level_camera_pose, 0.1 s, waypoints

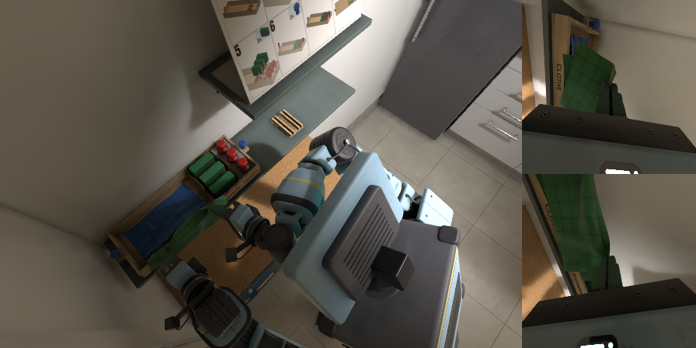R -146 714 254, -79 33 51, -24 -94 24, 2. L -263 715 138, -72 34 61, -25 -94 23, 2. Base. Camera 1978, -4 90 44, 100 4 0
R463679314421533551476406524002 L434679285428534561475406523002 B500500500

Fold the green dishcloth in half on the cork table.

R464678314421534551476406525000 L435679285428534561475406523000 B501502500
